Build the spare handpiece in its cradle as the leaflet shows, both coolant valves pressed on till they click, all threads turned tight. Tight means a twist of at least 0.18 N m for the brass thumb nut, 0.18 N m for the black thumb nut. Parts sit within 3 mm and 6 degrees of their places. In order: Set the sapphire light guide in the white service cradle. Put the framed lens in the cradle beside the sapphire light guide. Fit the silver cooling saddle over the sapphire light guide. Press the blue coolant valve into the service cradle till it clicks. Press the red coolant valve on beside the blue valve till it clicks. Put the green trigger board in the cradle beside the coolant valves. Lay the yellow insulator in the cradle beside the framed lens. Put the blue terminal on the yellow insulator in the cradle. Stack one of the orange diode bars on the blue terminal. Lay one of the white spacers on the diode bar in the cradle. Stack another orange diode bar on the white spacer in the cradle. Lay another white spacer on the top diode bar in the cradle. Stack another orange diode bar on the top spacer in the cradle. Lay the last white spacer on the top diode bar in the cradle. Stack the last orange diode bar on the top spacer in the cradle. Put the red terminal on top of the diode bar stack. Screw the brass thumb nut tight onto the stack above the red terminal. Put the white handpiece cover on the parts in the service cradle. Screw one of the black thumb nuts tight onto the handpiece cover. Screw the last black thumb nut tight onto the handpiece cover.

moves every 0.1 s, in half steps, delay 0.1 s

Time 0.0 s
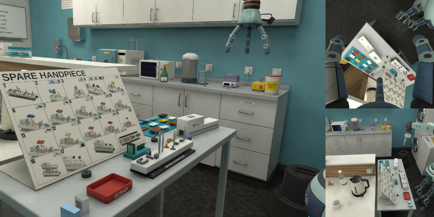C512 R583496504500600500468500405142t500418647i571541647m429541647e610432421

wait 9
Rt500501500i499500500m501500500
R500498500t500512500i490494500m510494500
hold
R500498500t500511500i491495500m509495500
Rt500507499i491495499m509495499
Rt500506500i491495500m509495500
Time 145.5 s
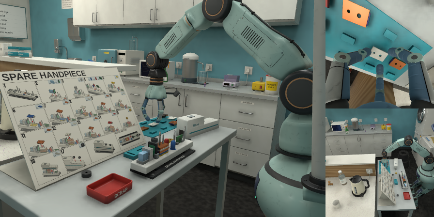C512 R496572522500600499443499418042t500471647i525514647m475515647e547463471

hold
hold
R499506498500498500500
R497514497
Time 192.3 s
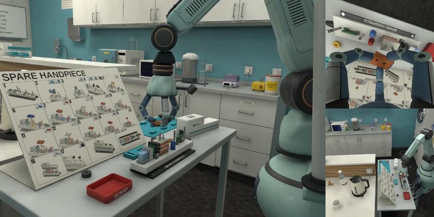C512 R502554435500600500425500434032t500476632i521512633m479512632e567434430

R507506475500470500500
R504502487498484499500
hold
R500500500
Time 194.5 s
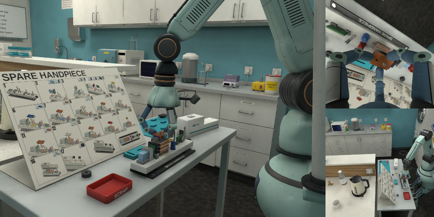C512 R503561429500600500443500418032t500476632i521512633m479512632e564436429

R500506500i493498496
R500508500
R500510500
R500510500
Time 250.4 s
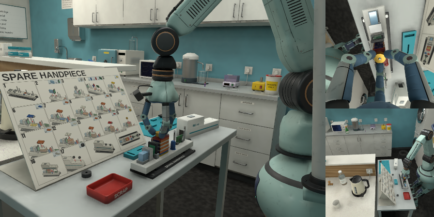C512 R502557426500600500472500596020t500482646i515509645m484510645e565435428

R500500500500526500500t500513493i483490490m516490491
R500498500500550500500t500512494i484490491m514490492
R500498500500560500500
R500500500500558500500t500515493i480491489m515486490
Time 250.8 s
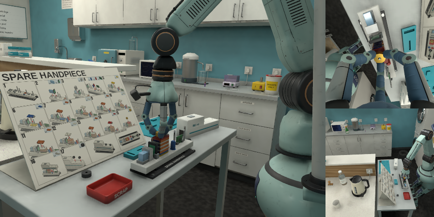C512 R502557427500600500491500600019t500482646i516507645m486511645e565435428

R498500499500536500500t500517491i476492486m516483488
R498500499500514500500t500519490i472492484m517481487
hold
hold
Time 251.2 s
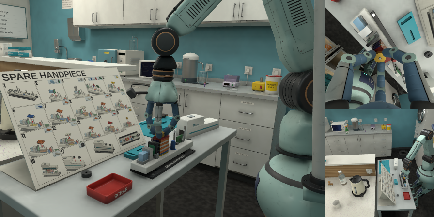C512 R502557426500600500518500598019t500482646i518505645m488511645e565435428

R498498499500510500500t500528482i462487471m527476475
R498498501500520500500t500534475i456483460m534473464
R498498501500524500500i455483459
R498498501500524500500
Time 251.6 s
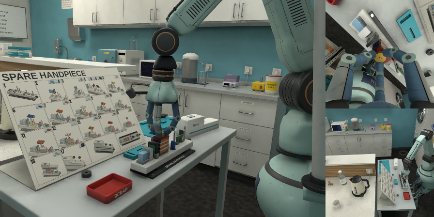C512 R502557426501600500525500597017t500483645i517505645m487507644e565435428

R498498501500522500500t501533476
R498498501500522500500
R498498501499524502500
R498498501499524502500
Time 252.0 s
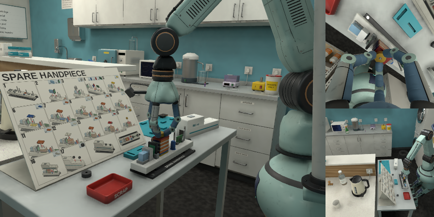C512 R502557426501600500541499591017t500484645i517506645m486506644e565435428

R497498503500524500500
R497498503500524500500t501532476i455482458m536478465
R498498501500524500500
R499498504500522500500
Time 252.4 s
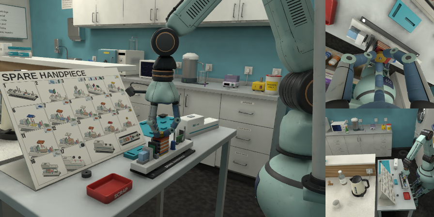C512 R502557426500600500556499583017t500484645i517506645m486506644e565435428

R499498504500514500500
hold
Rt501532477
hold
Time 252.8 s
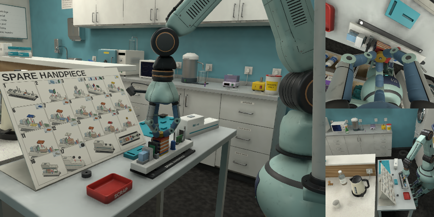C512 R502557426501600501564499577017t500484644i517506645m487507644e565435428

R499498504498502501500
R499498504498512501500
R499498504500522500500t501532477i455482457
R499498504500526500500t501532477
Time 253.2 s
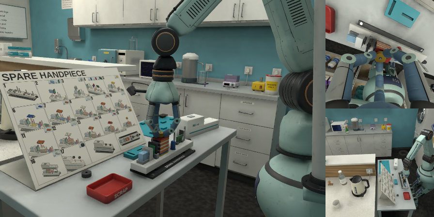C512 R502557426500600500568500573017t500484644i517506645m487507644e565435428

R499498504500526500500t501532477
R499498504500526500500t501532477i455483457
R499498504500524500500t501532477
R499498504500516500500t502532477i454483457
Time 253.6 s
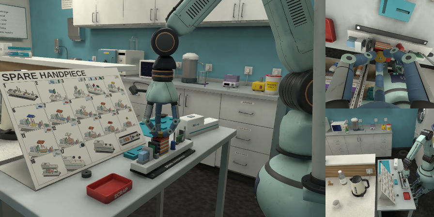C512 R502557426501600500579499562017t500484644i517506645m487507644e565435428

Rt502532477
Rt502532477
Rt502532478
R499500502500500500500t502532478
Rt502532478
Rt502531478
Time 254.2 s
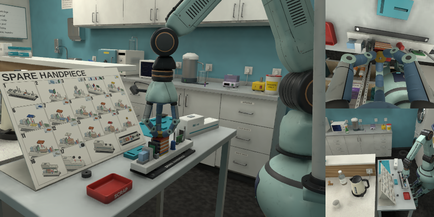C512 R502557426501600500582499557017t500484644i517506645m487507644e565435428

Rt502531477
R500500500500500500500t502531478
Rt502531478i454483456
Rt502531478
Rt502531478
Rt502530480i455482457m534478468
Rt501515492i475489485m519488488
Rt500499500i499500500m501500500
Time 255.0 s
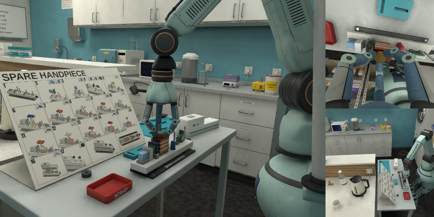C512 R502557426501600501582499557017t500484644i517506645m487507644e564435428

Rt500498500i501501500m498501500
Rt500496500i502503500m496502500
Rt500494500i504505500m493503500
Rt500491501i504507500m492505501
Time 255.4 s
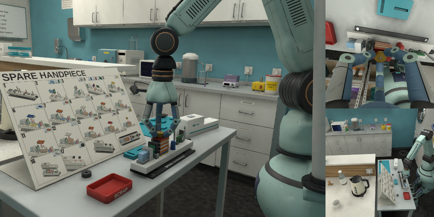C512 R502557426501600501582499557023t500481645i520507646m484509645e565435428

Rt500494502
Rt500497501m496503501
Ri500501501m499501501
hold
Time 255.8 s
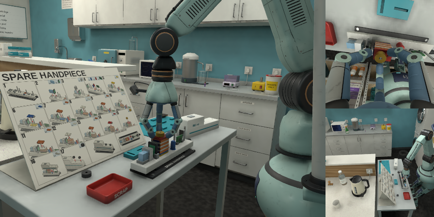C512 R502557426501600500582499557038t500473646i524514646m477513646e565435428

Rm500500501
hold
Rt500498500i501501500m499501500
R499494502t500486501i513507500m488507500
R501480504499502502500t500480500i522512499m483510500
R502472507499498502500i517510499
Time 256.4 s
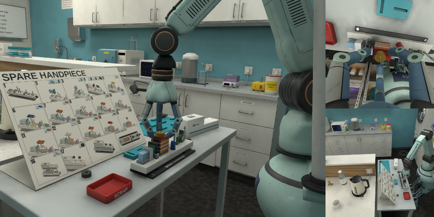C512 R502556426501600501582499557050t500467647i529516647m472516647e565435428

R505470512498488499500i509505500
R510478524500474500500t500497500i501501500
R515492536500458500500
R520500545501446498500
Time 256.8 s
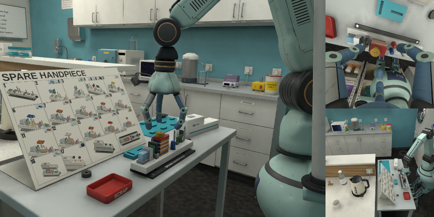C512 R503551429500600500576500564078t500454646i542524647m460523647e570433429

R523504550501438498500
R526504553500436500500
R525502555500434500500
R524502555502434501500
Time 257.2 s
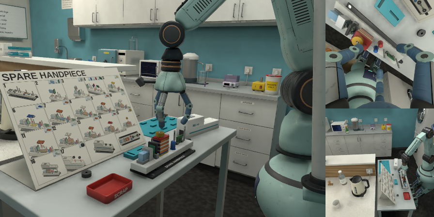C512 R509552441500600499536501593078t500453647i541524647m460523647e573432431

R524504555502434501500
R524504555501434498500
R525504555501434498500
R525502555500434500500
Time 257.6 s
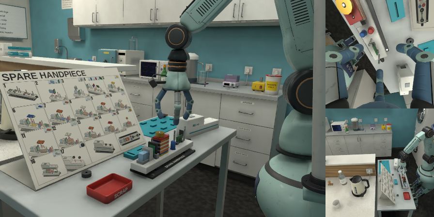C512 R514552453500600499487501599078t500453647i541524647m460523647e575432433

R524502553502434501500
R524504555502434499500
R524504555501434498500
R524502555500434500500
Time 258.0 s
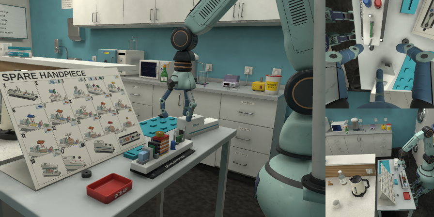C512 R519553463500600500447500585078t500453647i541524647m460523647e576432435

R526502553502434501500
R525504555502434499500
R524504555501434498500
R524504555501434498500
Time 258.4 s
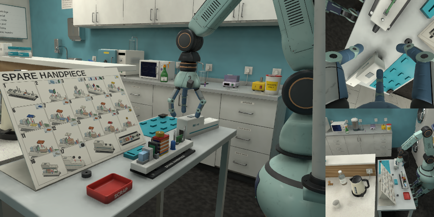C512 R524553475500600500413500549078t500453647i541524647m460523647e576432438

R524502553502434501500
R526502553502434501500
R525502555501436498500
R524504555501434498500
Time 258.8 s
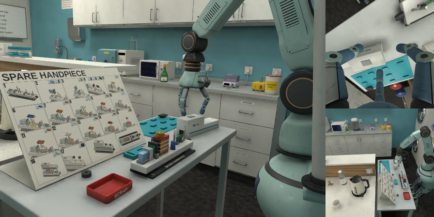C512 R530554488500600500400500496078t500453647i541524647m460523647e576433442

R524504555500434500500
R524504553502436501500
R525502551502438499500
R519506543501446498500
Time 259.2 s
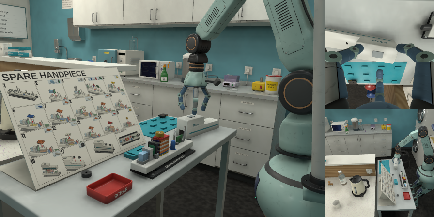C512 R535555500500600500414500450078t500453647i541524647m460523647e575435447

R515512534500458500500
R508518521502474501500
R504524507
R502518501
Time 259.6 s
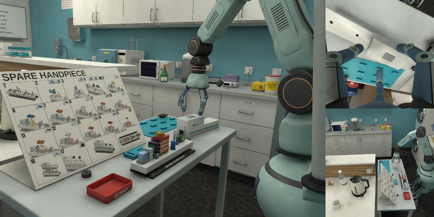C512 R538557506500600500429500429078t500453647i541524647m460523647e574437452

R500508500500500500500
hold
hold
R500502500
R497512497
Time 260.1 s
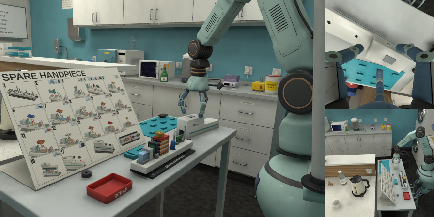C512 R538560507500600500430500428078t500453647i541524647m460523647e573438453

R493524496
R494528498
R498528499
R500518500
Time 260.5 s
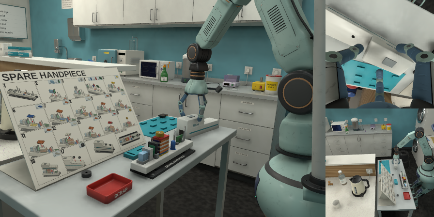C512 R537564506500600500430500428078t500453647i541524647m460523647e571439455

hold
hold
Rt500506500i495497500m505497500
Rt500512500i490494500m510494500
Rt500512500i490494500m510494500
